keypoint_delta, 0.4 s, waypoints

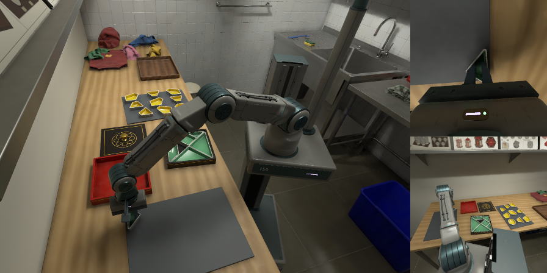R -212 771 445, 0 100 0, -95 0 -32, 12. Base. Camera 802, 4 64 76, 100 -6 0

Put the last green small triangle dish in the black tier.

R512451531504500502494500499 B500500500
